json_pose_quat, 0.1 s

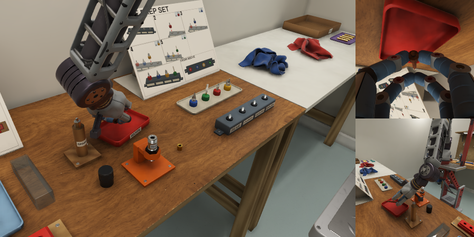R 825 172 66, 43 -53 -73, 79 62 1, 8, tips 19 -13 146, 18 11 146, -18 4 146, -18 -6 146. Camera 272 513 500, 56 -60 -57, -69 -72 8
{"arm": {"position": [0.825, 0.172, 0.066], "rotation": [0.330, 0.408, 0.837, -0.155], "gripper": 0.008, "thumb": [0.019, -0.013, 0.146], "index": [0.018, 0.011, 0.146], "middle": [-0.018, 0.004, 0.146], "ring": [-0.018, -0.006, 0.146]}}

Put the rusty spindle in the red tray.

{"arm": {"position": [0.824, 0.170, 0.059], "gripper": 0.000, "thumb": [0.019, 0.006, 0.137], "index": [0.018, -0.015, 0.132], "middle": [-0.018, -0.022, 0.130], "ring": [-0.018, 0.019, 0.130]}}
